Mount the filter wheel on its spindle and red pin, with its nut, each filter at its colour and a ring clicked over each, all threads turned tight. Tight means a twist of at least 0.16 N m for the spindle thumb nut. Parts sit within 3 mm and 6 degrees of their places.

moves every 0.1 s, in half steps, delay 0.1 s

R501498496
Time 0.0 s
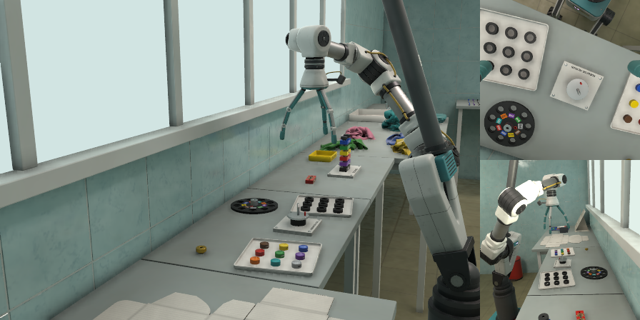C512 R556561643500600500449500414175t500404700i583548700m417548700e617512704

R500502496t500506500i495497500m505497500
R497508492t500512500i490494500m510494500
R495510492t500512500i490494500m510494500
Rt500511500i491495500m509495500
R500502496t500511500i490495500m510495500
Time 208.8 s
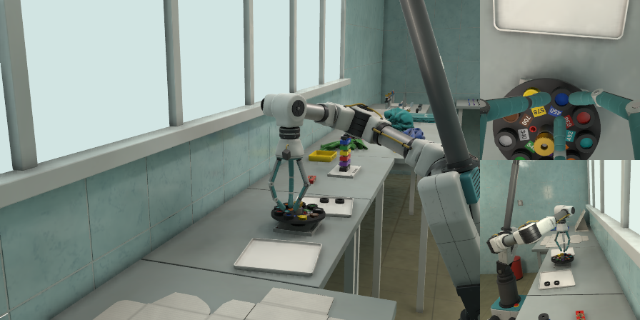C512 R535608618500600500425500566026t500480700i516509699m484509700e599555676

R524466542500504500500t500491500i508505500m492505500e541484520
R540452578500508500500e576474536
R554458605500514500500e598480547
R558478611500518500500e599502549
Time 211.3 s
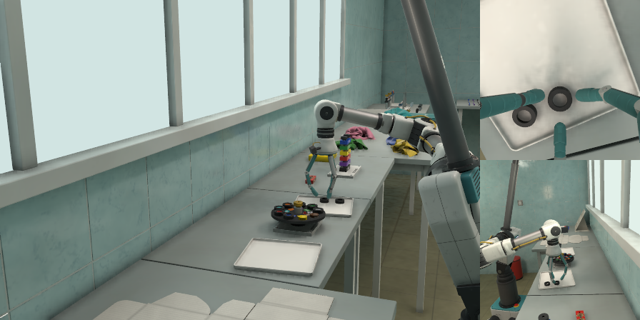C512 R573621693500600500465500594043t500472700i524514699m476514700e660569694

R499520497t500503500i498499500m503498500
R501512498t500505500i496498500m505497500
R501506496t500505500m505497500
Rt500505500i496498500m505497500
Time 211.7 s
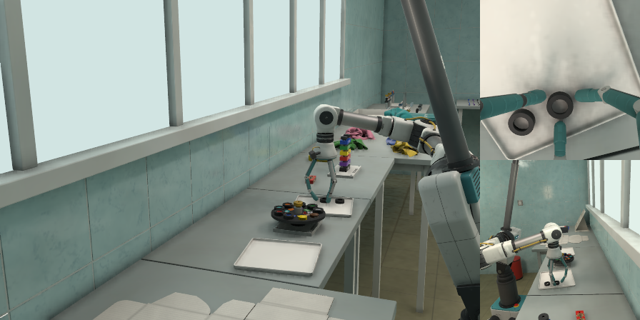C512 R573626693500600500465500594038t500475700i523513699m478513700e660571694

R500502496t500505500i496497500m505497500
Rt500505500i496497500m505497500
Rt500503499i497498499m504497498
Rt500509497i489494496m512493495
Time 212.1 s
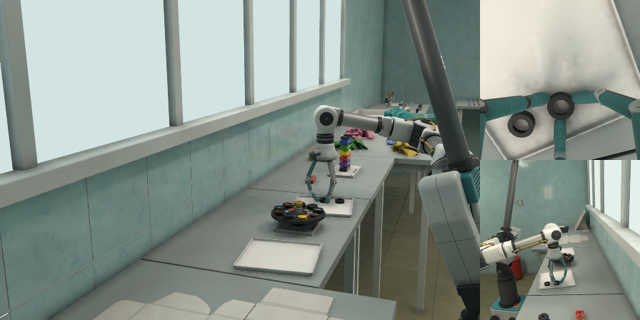C512 R573626693500600500465500594030t500480700i519511700m482511700e660571694

Rt500515495i481489493m520488492
R501498498t500517494i479488492m522487491
R500496496
R498488489t500515495
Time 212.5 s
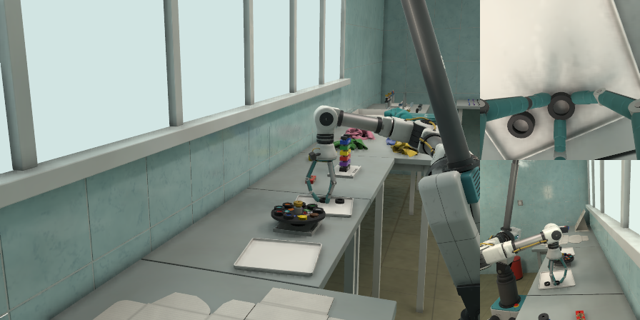C512 R573626693500600500465500594027t500482699i518511699m483510699e660571694

R492476476i479488492
R484460449500504500500e477482499
R473452421500510500500e464474499
R466448399500520500500e449470497
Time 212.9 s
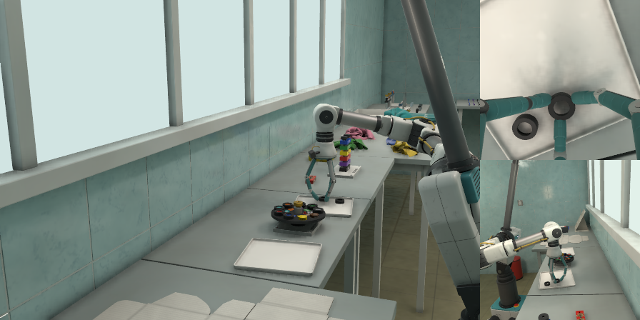C512 R572623690500600500466500594027t500482699i518511699m483510699e659570694

R462448389500528500500e439468496
R461450386500538500500e434468494
R461454384500544500500e431466490
R460456381500548500500e428466487
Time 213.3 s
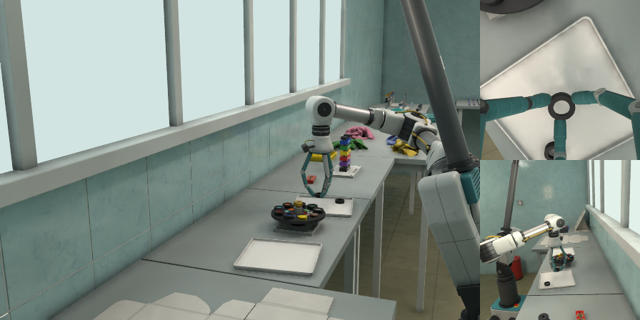C512 R565615672500600501480500598027t500482699i518511699m483510699e649563694

R460458381499548502500e426462482
R460460381497550501500m522488492e424464479
R460464381497550501500e420462473
R460470381498550499500e420462469
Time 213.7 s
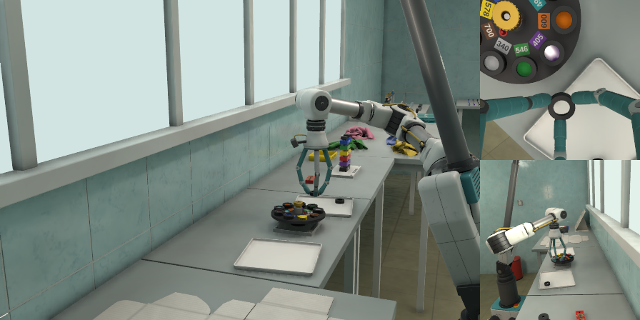C512 R558608652500600501508499600027t500482699i518511699m483510699e635556691

R459474379500548500500i478489492e416456461
R460482377500546500500
R461494380500540500500
R462514395499530502500
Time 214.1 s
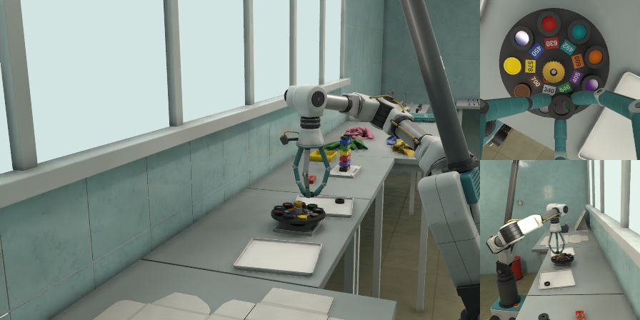C512 R551604632500600501536499593027t500482699i518511699m483510699e620548684

R472526412499518502500
R482534441
R491534469
hold
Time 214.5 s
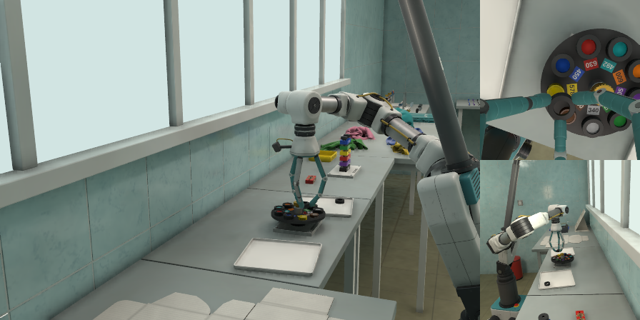C512 R546607616500600501549499587027t500482699i518511699m483510699e608546677

R501508496
hold
hold
hold
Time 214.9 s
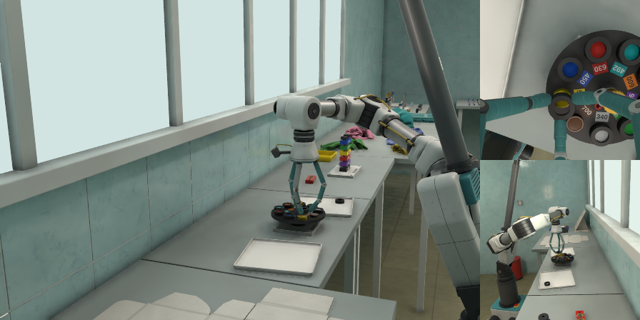C512 R545610615500600500549500587027t500482699i518511699m483510699e607547677

R501498498500502500500
hold
hold
Rt500513496m523489492
R501498498
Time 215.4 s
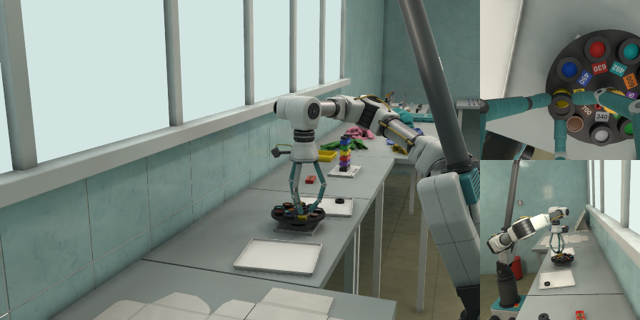C512 R545610615500600500550500587027t500482699i518511699m483510699e607547677

hold
hold
R501506498
R499514497
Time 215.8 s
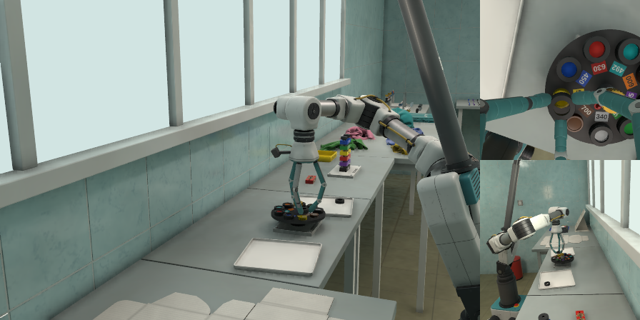C512 R545610615500600500550500587027t500482699i518511699m484511699e607547677

R499520497i477489491
R499518497
R499514497e501506503
R499510497
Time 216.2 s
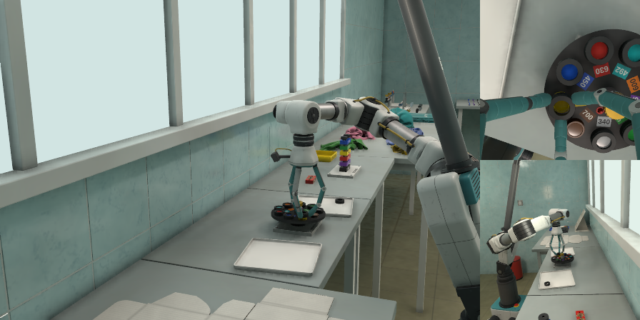C512 R545613615500600500550500587027t500482699i518511699m483511699e607549678

R501508496
R501506496
hold
hold
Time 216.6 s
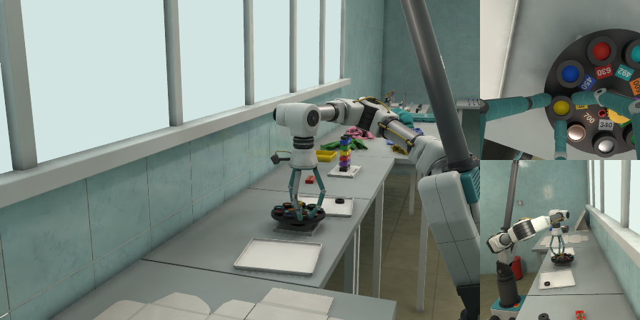C512 R545615615500600500550500587027t500482699i518511699m483511699e607549678

Rt500510497i483492494m517491494
Rt500503499i494497498m506497498
R501500498t500499500i501500500m500501500
Rt500499500i501500500m499501500
Rt500498500i501501500m499501500
Rt500498500i502501500m498501500
Rt500497500i502502500m497502500
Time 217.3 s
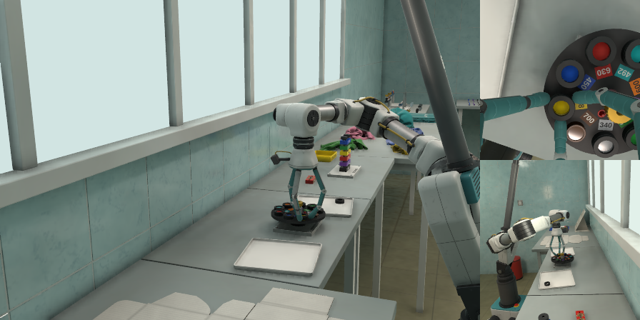C512 R545615615500600500550500587031t500479699i520513699m482511699e607549678

Rt500498500
Ri499500500
Ri499499500m497502501
R501496496
hold
R501492498
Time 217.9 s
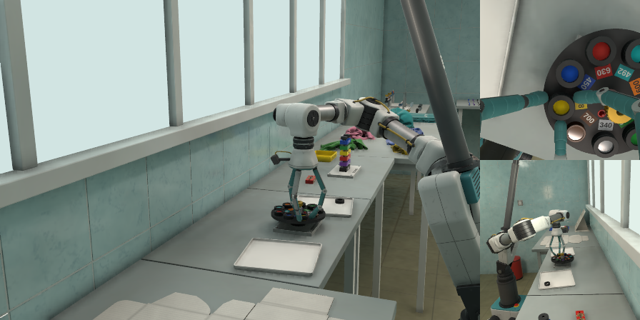C512 R545615615500600500550500587036t500477699i521513699m479513700e607549678

R500484500
R502478501t500501501i499498501m502498500
R502476501t500507501i494496501m508495500
R500482500t500501500i499499500m503498499
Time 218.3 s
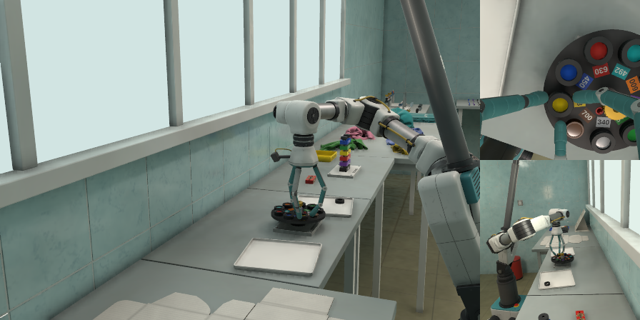C512 R545613615500600500550500587034t500478699i520512700m479513700e607548678

Rt500507498i491494497m510494497
Rt500504500i496498500m503498500
R501498496t500503501
Rt500499501i500500501m500500501
